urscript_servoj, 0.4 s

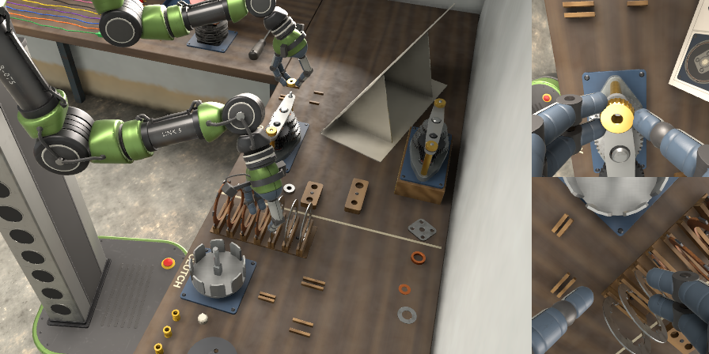R joints -8 5 99 -35 -85 -120, 532 -219 980, 0 0 -100, -58 81 0, 42, tips 0 -30 146, 12 29 146, -12 29 146. L joints 8 3 100 20 -64 146, 562 261 974, 7 3 -100, 93 -37 5, 19, tips 0 18 145, 12 -18 146, -12 -18 146. Torso joints 783. Base. Camera 609 -948 1863, -7 69 -72, 100 9 -1
servoj([-0.1428, 0.0921, 1.7325, -0.6078, -1.4775, -2.0988]) # right
rq_move(170) # right
set_thumb([0.000, -0.030, 0.146]) # right
set_index([0.012, 0.029, 0.146]) # right
set_middle([-0.012, 0.029, 0.146]) # right
servoj([0.1466, 0.0607, 1.7381, 0.3471, -1.1221, 2.5537]) # left
rq_move(217) # left
set_thumb([0.000, 0.018, 0.145]) # left
set_index([0.012, -0.018, 0.146]) # left
set_middle([-0.012, -0.018, 0.146]) # left
set_torso([0.783])
set_base([0.000, 0.000, 0.0000])

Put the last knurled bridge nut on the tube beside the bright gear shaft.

servoj([-0.1429, 0.0913, 1.7338, -0.6077, -1.4778, -2.0989]) # right
set_middle([-0.012, 0.030, 0.146]) # right
servoj([0.0524, 0.0992, 1.6966, 0.1068, -1.1436, 2.9598]) # left
rq_move(246) # left
set_thumb([0.000, 0.005, 0.140]) # left
set_index([0.012, -0.008, 0.142]) # left
set_middle([-0.012, -0.009, 0.143]) # left
set_base([0.000, 0.000, -0.0002])
